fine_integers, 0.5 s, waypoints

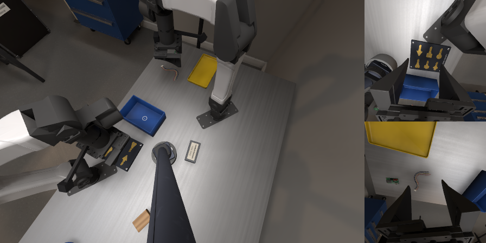R 324 -235 140, 0 -3 -100, -87 49 -2, 75. L 64 179 123, -1 2 -100, 81 58 0, 75. Camera -110 -25 619, 32 -16 -93, -45 -89 0
32356,-23548,14038,15795,-27031,373,7452,6405,17935,12307,-14289,-27790,-203,7500

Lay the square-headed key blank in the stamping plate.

32370,-23504,14032,16008,-26948,354,7451,6045,18125,12707,-14287,-27791,-203,7499
